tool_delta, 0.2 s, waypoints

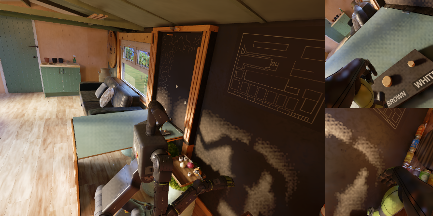R 519 831 840, 70 63 32, 66 -75 3, 70, tips 15 4 124, 21 89 125, 4 90 125, -12 90 122, -28 92 108. L 69 953 1715, -1 100 0, 48 1 -88, 27, tips 16 -18 107, 16 -76 108, 6 -43 74, -10 -40 66, -21 -39 59. Base. Camera 1761, 4 37 93, 99 -11 0

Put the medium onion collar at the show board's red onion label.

R500500500500500500499t500499500i500500500m500499501r500500500l500500500 L500503496500500500499t500500500i500499500m500500500r500500500l500499499
